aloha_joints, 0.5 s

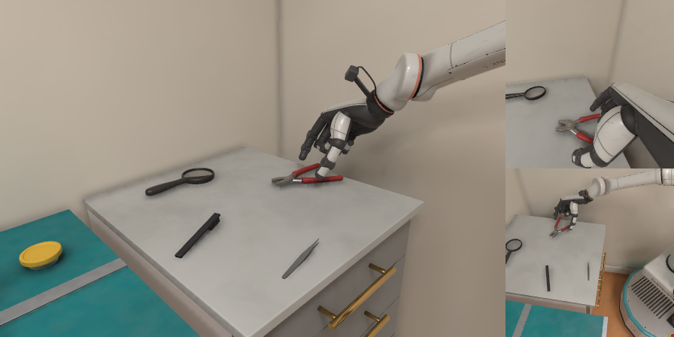R joints -32 16 98 25 26 0, 604 461 50, -11 52 -84, 98 22 0, 68, tips 21 5 177, 21 128 178, 9 62 106, -14 57 94, -31 55 85. Torso joints 229. Camera -219 565 364, 93 5 -37, 3 -100 -4
[-0.559, 0.276, 1.706, 0.429, 0.459, -0.005, 0.50, 0.021, 0.005, 0.177, 0.021, 0.128, 0.178, 0.009, 0.062, 0.106, -0.014, 0.057, 0.094, -0.031, 0.055, 0.085, 0.229]

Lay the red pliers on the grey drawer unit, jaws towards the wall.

[-0.510, 0.349, 1.610, 0.564, 0.595, -0.302, 0.51, 0.021, 0.005, 0.177, 0.021, 0.128, 0.178, 0.009, 0.062, 0.106, -0.014, 0.057, 0.094, -0.030, 0.055, 0.085, 0.229]
